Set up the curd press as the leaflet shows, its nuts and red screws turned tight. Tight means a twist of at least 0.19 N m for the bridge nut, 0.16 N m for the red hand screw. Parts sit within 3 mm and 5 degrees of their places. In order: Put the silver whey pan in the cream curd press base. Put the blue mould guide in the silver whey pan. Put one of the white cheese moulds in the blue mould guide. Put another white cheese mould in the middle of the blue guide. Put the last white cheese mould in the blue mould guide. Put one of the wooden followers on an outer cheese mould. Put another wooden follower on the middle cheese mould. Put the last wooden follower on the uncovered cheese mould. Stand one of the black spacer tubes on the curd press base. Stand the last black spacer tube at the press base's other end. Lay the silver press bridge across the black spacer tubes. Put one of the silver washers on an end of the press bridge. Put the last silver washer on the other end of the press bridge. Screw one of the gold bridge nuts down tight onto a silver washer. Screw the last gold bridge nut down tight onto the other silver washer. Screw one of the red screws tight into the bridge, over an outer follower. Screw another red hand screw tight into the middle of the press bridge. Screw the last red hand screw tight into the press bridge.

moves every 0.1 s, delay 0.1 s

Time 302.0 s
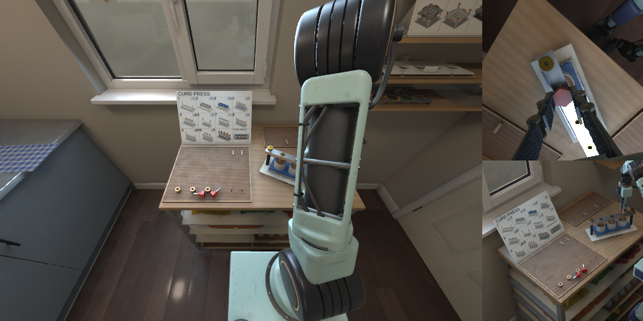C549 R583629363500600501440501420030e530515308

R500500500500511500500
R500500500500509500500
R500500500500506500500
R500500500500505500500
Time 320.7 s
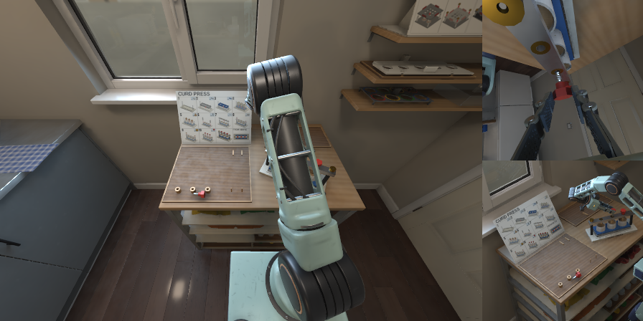C549 R563624373570558458552499585035e515536328

R500495500
R500496500
hold
hold
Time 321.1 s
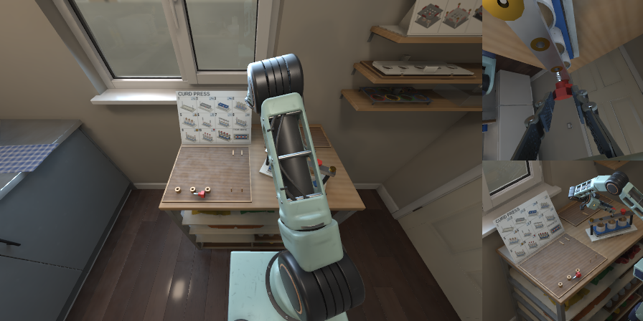C549 R563623373570558458552499585035e515535328

hold
R499501501
R497502502
R497504501
R499505500
R500506500
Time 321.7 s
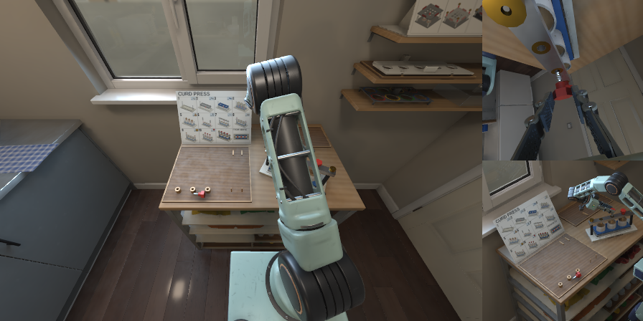C549 R562624373570558458552499585035e515536328

R500505500
R500505500
R500505500
R500500500
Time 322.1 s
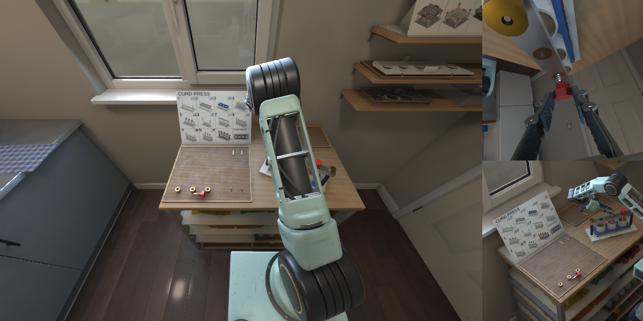C549 R562626373570558458552499585035e515537329

hold
hold
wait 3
R500500500500500500514
hold
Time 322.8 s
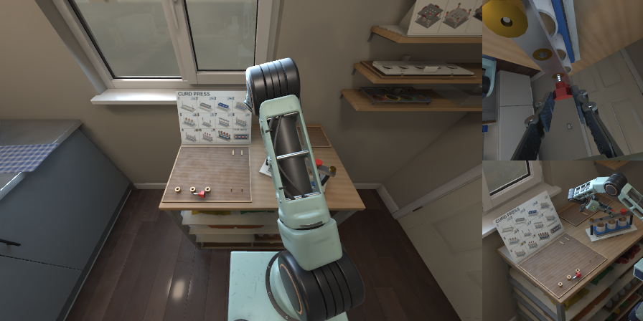C549 R562626373570558458552499585035e515537329

hold
hold
hold
hold
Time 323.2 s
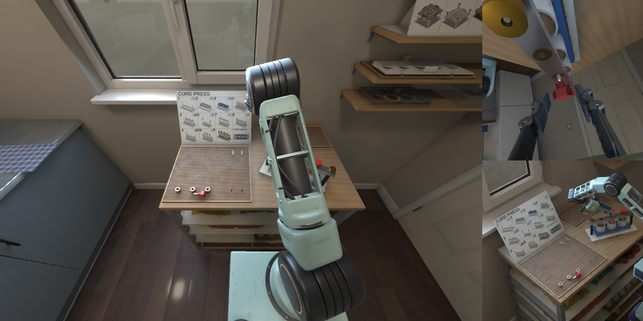C549 R562626373570558458552499585049e515537329

R501499499504500506500
R501499499508500513500
R502498498510500516500
R502499499510500516500
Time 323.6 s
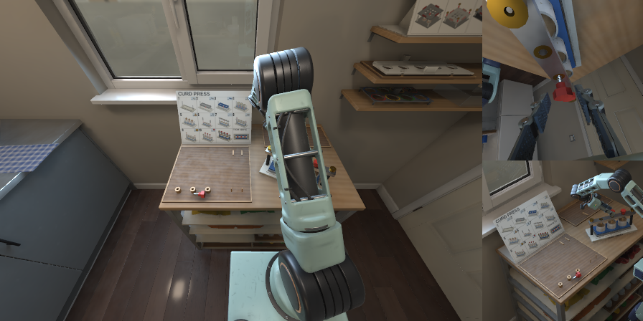C549 R562626373562569463552499585049e518532326

R501499499509500516500
R502499499509500516500
R502499499510500516500
R502499498510500516500
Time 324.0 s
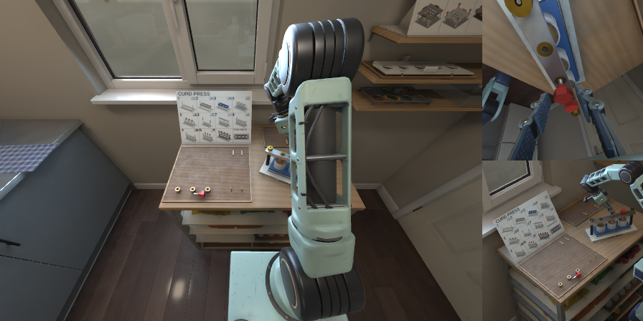C549 R563625372544586474552499585049e527521317

R502499498509500515500
R502500499509500515500
R502500499509500516500
R502500499509500516500
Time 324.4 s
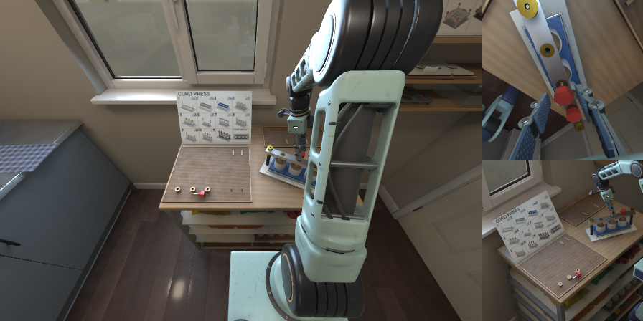C549 R564625372523597487552499585049e535514307

R502500499509500516500
R501500499509497515496
R501500499505485509500
R500500499502473503500
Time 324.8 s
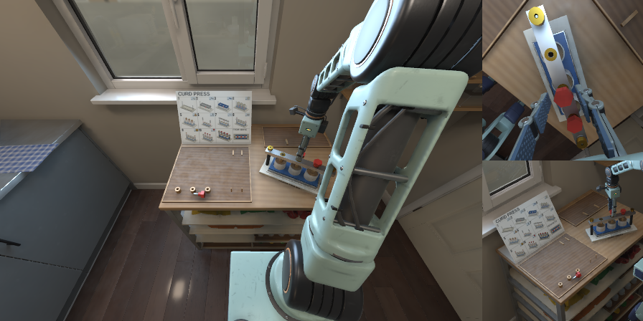C549 R565625371501600501548499588046e543510299

R500500500500467500500
R500500500499468500500
R501500500500479500500
hold
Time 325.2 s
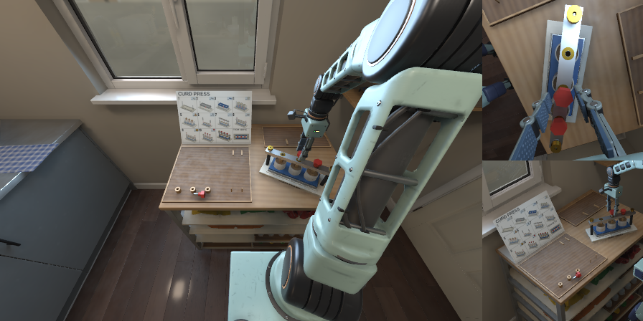C549 R565625371500600501505499600045e546510298

R499500500500499500500
hold
R500500500500500500495
R501500500
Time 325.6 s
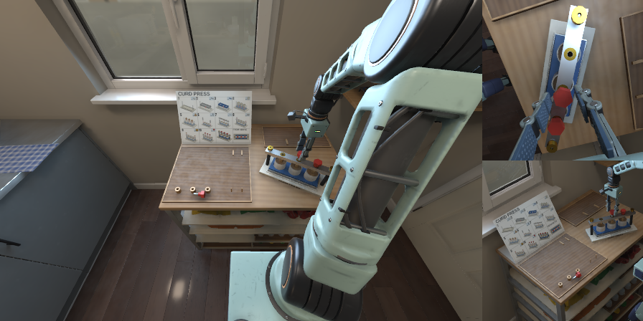C549 R565625371500600501502499600045e547510298

hold
R501500500500501500482
hold
hold
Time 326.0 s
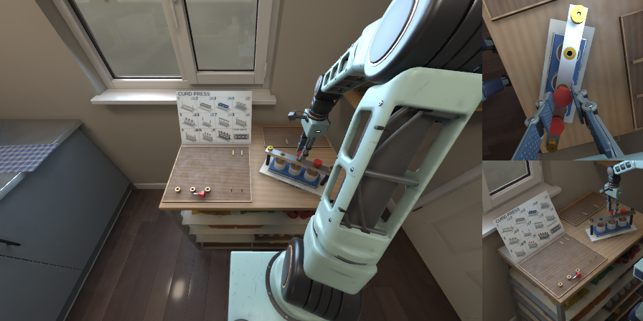C549 R565625371500600501503499600031e547510298

hold
hold
hold
R500500500500522500500
R500501500500544500500
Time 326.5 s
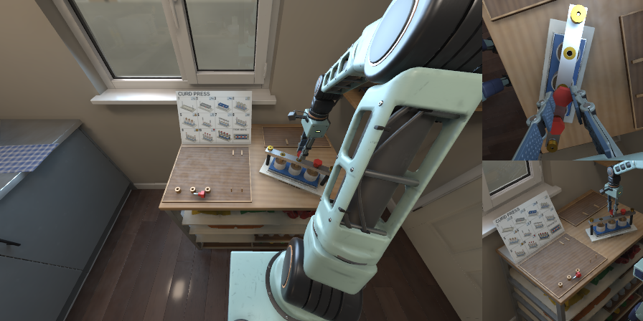C549 R565625371500600501506499600030e547510298

R500501500500553500500
R500501500500553501500
R500501500500552501500
R500501500500553500500
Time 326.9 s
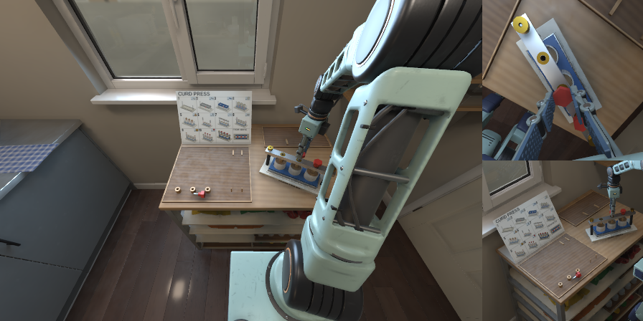C549 R565625372500600501574499567030e543510299

R500501500500554500500
R500501499500553501500
R500501499501553501500
R500501499501553500500
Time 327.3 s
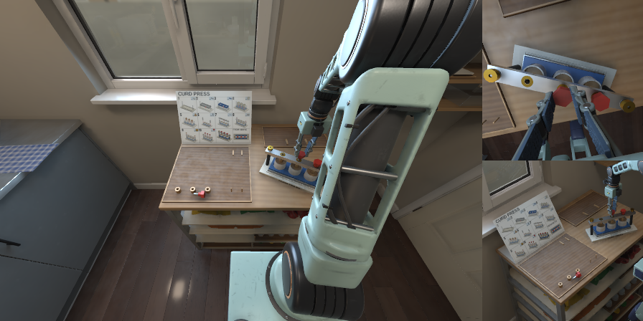C549 R566625372500600501600500493030e540510300

R500501499500553501500
R500501499500553501500
R499501499500553500500
R499501499500552500500e487502505
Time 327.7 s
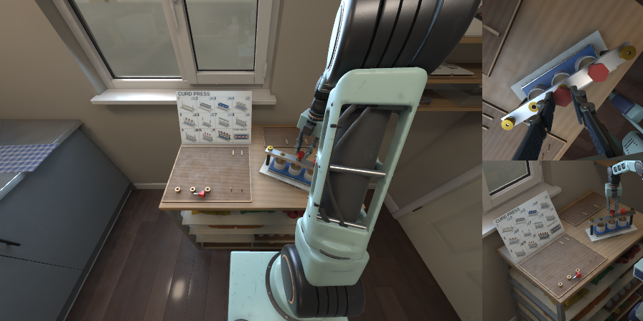C549 R566626372501600501565500424030e536511301

R499501499501553501500
R499501499501552501500
R499501499501553501500
R499501500500554500500
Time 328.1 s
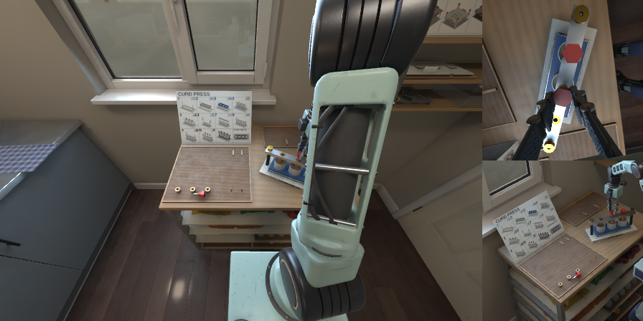C549 R566626371500600501492501400030e531512303

R499501500500554500500
R499501500501553500500
R499501500501552500500
R499501500501553500500
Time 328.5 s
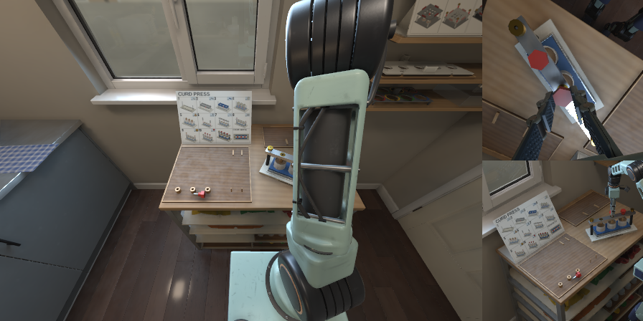C549 R566626371500600501422501437030e525513305

R500501500501554500500
R500501500501548500513
R500501500500531500500
R500501500500511500500
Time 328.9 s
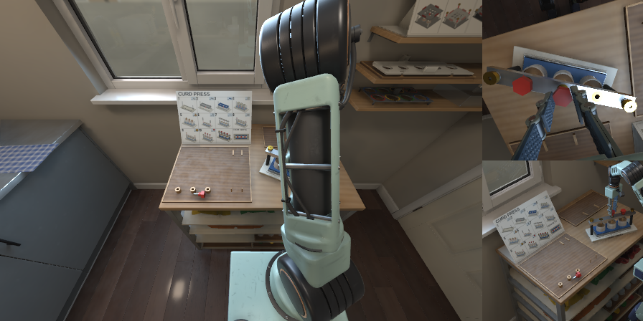C549 R566626371500600501400500505036e519516308

hold
R500500500500496500500
R500500500500477500500
R500500501500456500500
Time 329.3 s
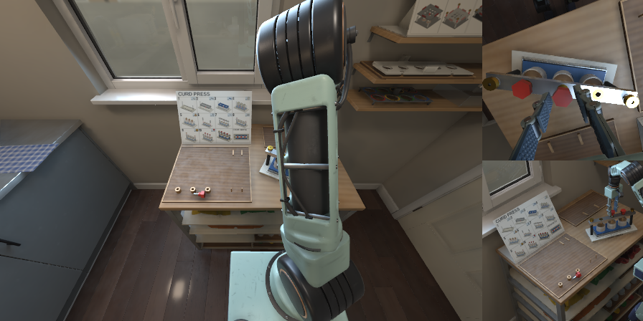C549 R565627371500600501400500503043e519516308

R501500500500447500500
R500499500500445500500
R500500500500445500500
R500500500500445500500e511497495
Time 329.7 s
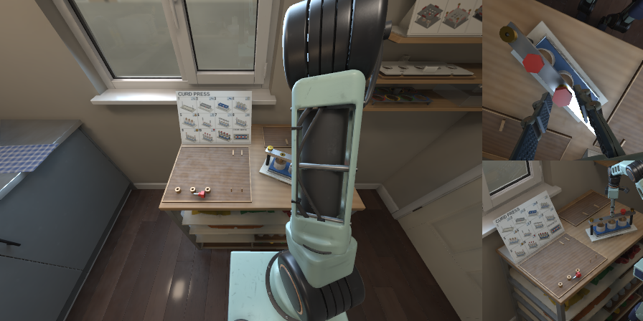C549 R565626371500600501427501431043e525514306

R500500500500446500500
R500499500500445500500
R500500500500445500500
R500500500500446500500
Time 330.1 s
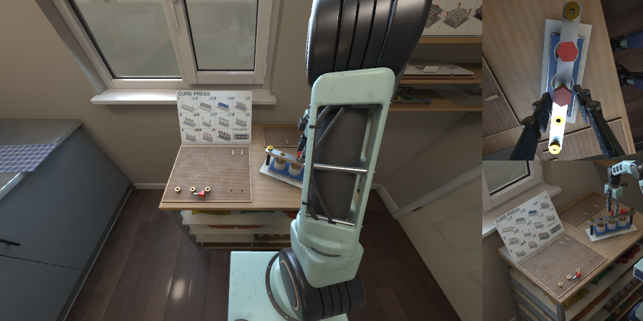C549 R566626371500600501501501400043e530512304

R500500500500446500500
R500500500500446500500
R500500500500445500500
R500500500500446500500
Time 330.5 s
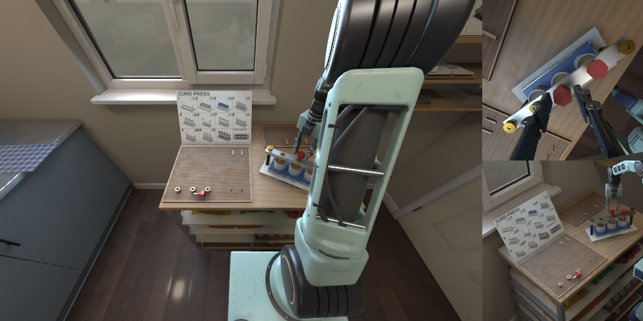C549 R565626371500600501574501433043e535511302

R500500500500445500500
R500500501500446499500
R500500501500445499500
R500500500500446500500
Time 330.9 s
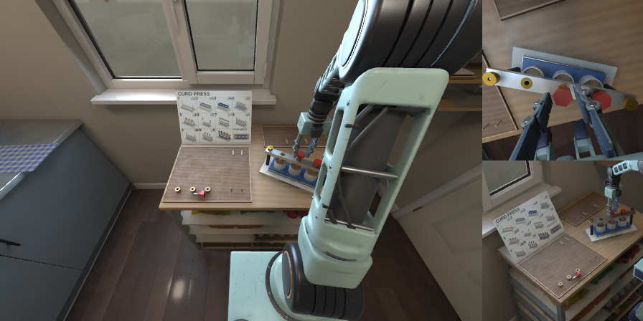C549 R565626372501600501600499508043e540510300

R500500499500445500500
R500500499500445500500
R500500500499445500500
R500500501500446499500
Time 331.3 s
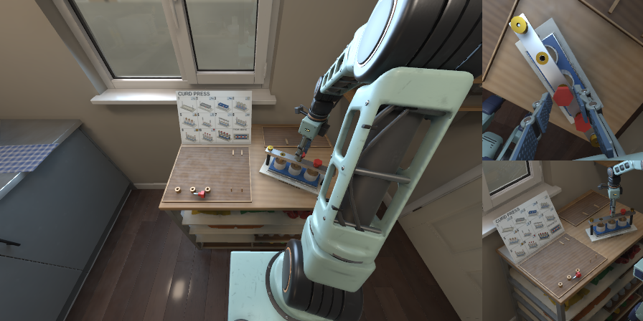C549 R566626371500600501553499585043e545510299

R500500500500446499500
R500500499500446500500
R500500500500446500500
R500500500500449500500
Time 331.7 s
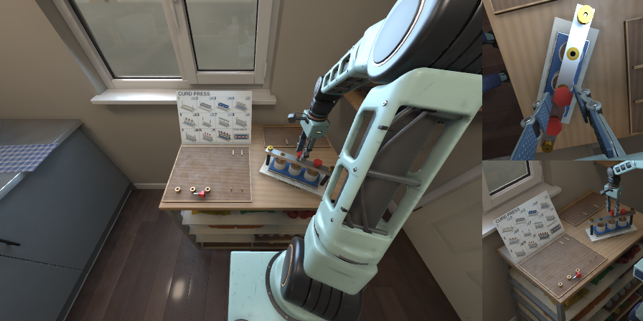C549 R566626371500600501485499599043e548510298

R500500500500468500500
hold
hold
hold
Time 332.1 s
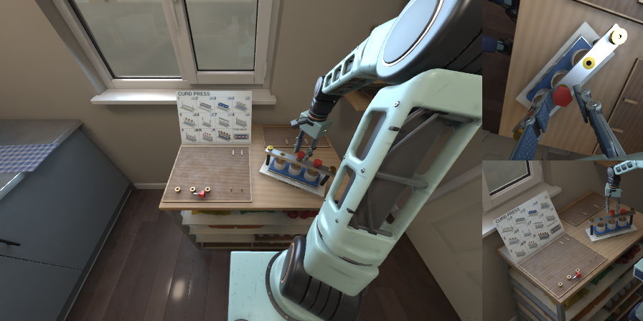C549 R566626371500600501448499586043e551510297

R500500500500500500477
hold
hold
hold
hold
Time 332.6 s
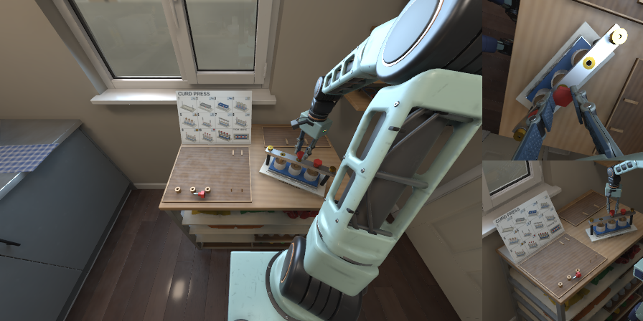C549 R566626371500600501448499586031e551510297

hold
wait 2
R500500500500523500500
R500500500500546500500
R500500500500554500500
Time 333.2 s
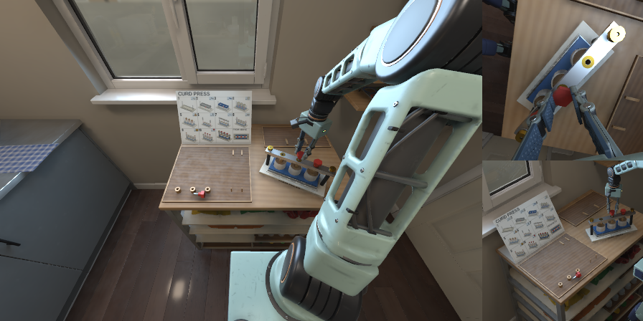C549 R566626371500600501460499592030e550510297

R500500500500555500500e487499504
R500500500500555500500
R500500500500554501500
R500500500500555501500
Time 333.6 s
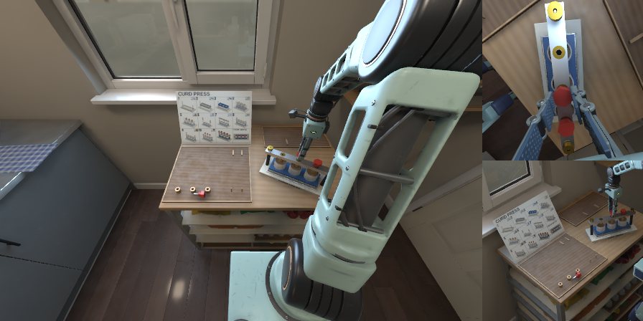C549 R566626371501600501539499592030e545510299

R500500499500555500500
R500500499500556500500
R500500499500555501500
R500500499501554501500
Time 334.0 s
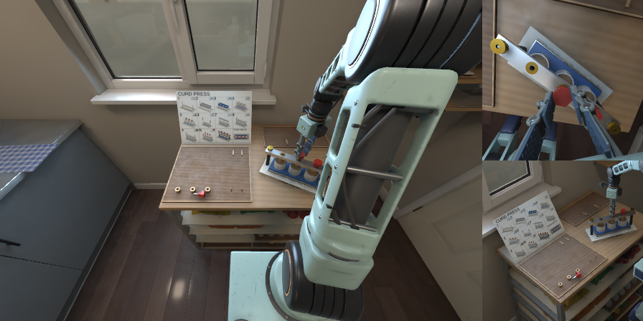C549 R566627371501600501594499533030e541510300

R500500499501555500500
R500500499500556501500
R500500499500555501500
R499500499501555500500
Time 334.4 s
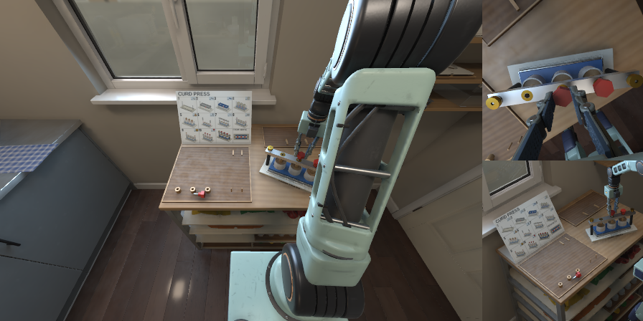C549 R566627371500600501589500454030e537511301

R499500499501555500500
R499500499501555501500
R499500499501554501500
R499500499501554500500
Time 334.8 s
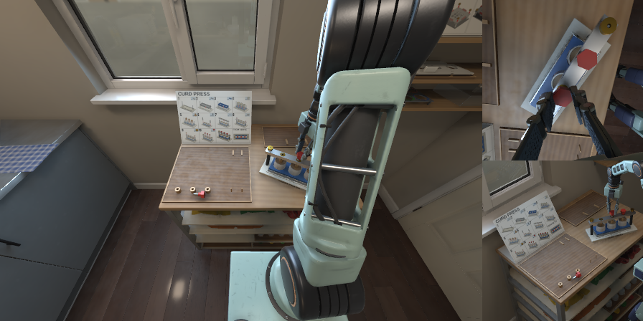C549 R566627371500600501526500404030e533512303

R499500500501556500500
R499500500501555500500e484504505
R499500500501555500500
R499500500501554500500
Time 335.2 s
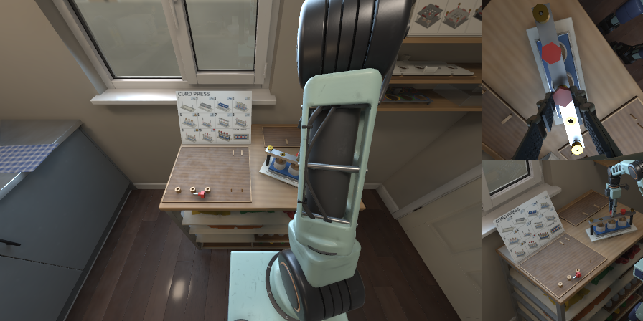C549 R565627371500600501447501415030e527513305

R500500500501554500500
R500500500501555500500
R500500500500551500513
R500500500500532500500
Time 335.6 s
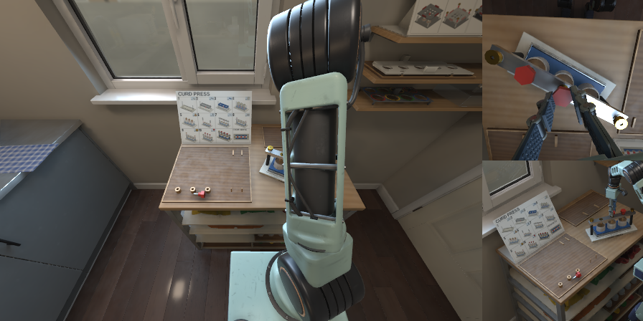C549 R566627371500600501402500481030e520516308

hold
hold
R500500500500496500500
R500500500500477500500
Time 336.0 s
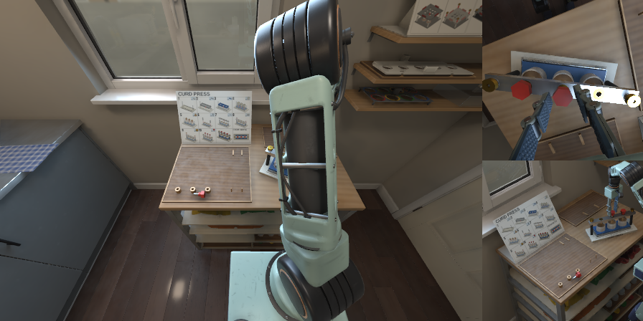C549 R566627371500600501400500509043e518517309

R500500500500457500500
R500500500500447500500
R500500500500445500500
R500500500500445500500
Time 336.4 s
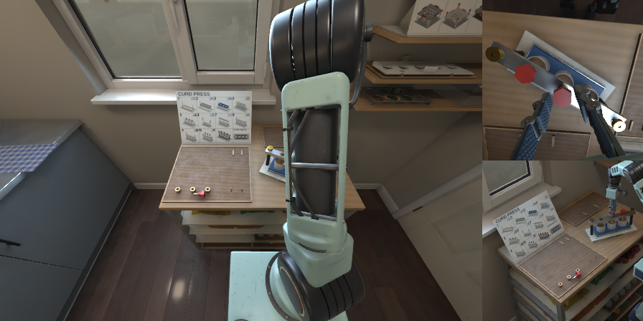C549 R565627371500600501410500457043e523515307

R500500500500445500500
R500500500500445500500
R500499500500446500500
R500499500500446500500
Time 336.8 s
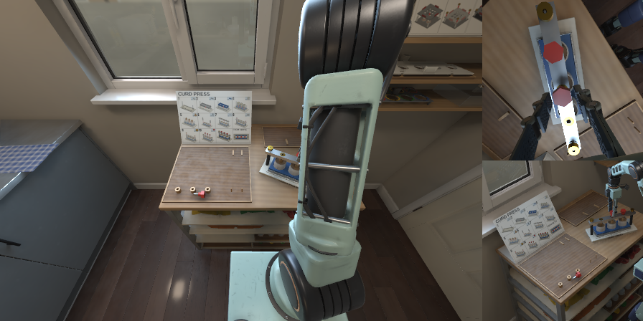C549 R565627371500600501481501402043e530512304

R500500500500446500500
R500500500500446500500
R500500500500445500500
R500500500500445500500
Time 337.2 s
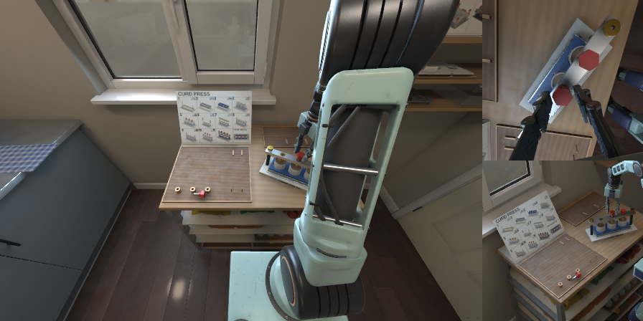C549 R565627371500600501550501413043e534511302

R500500500500446500500
R500500500500445500500
R500500500500446500500
R500500500500446500500
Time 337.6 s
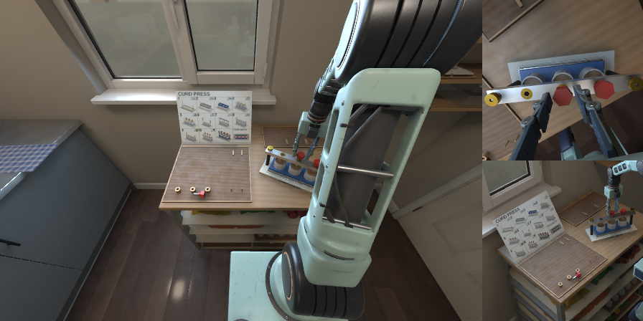C549 R565627371500600501598500479043e539511301

R500500500500445499500
R500500500500446499500
R500500500500446500500e506500498
R500500500500446500500
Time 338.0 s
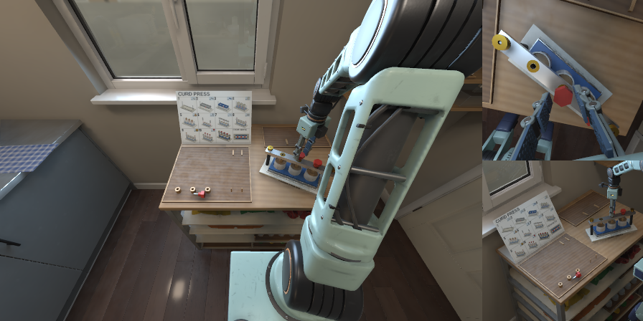C549 R566627371501600501583499556043e543510300

R499500500500445500500
R500500500500446500500
R500500500500446500500
R500500500500445499500
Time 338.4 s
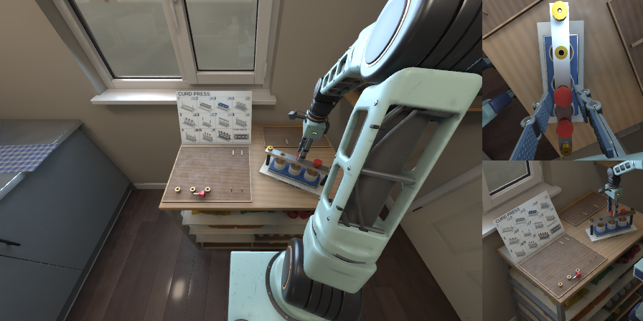C549 R565627371500600501515499599043e547510299

R500500500500449499500
R500500500500468500500
hold
hold
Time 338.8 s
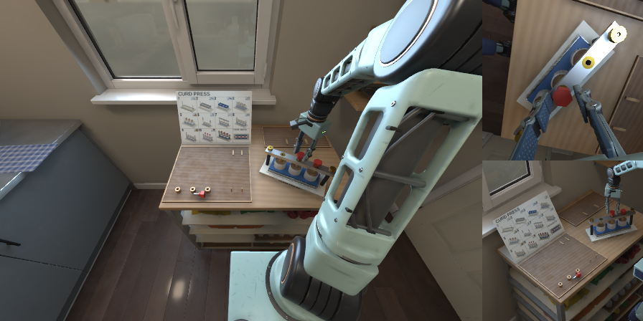C549 R565627371500600501449499586043e550510298

hold
R500500500500500500477
hold
hold
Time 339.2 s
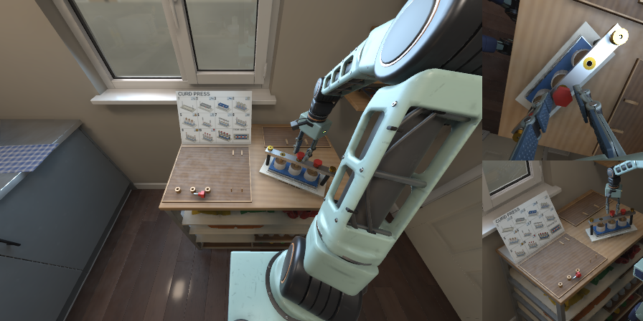C549 R565627371500600501448499585042e550510298

hold
hold
hold
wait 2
R500500500500523500500
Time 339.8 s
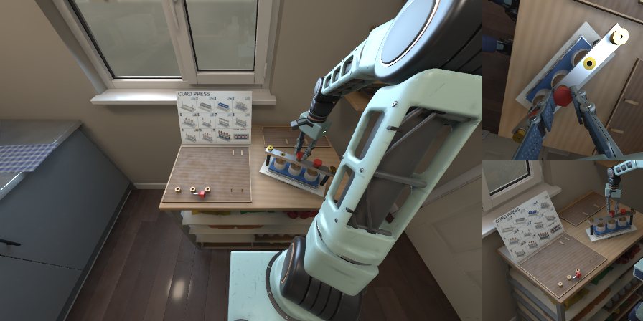C549 R566627371500600501448499585030e550510298

R500500500500546500500
R500500500500554500500
R500500500500555500500
R500500500500554500500
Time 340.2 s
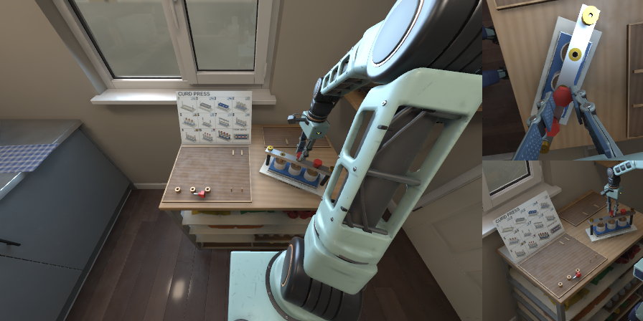C549 R566627371500600501500499600030e548510298

R500500500500555501500
R500500499500555501500
R500500499500554500500
R500500499500555500500
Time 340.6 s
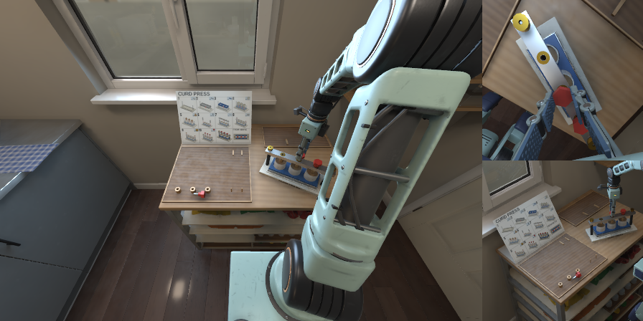C549 R565627371500600501573499568030e544510299

R500500499500555501500
R500500499500555501500
R500500499500555501500
R500500499500554501500
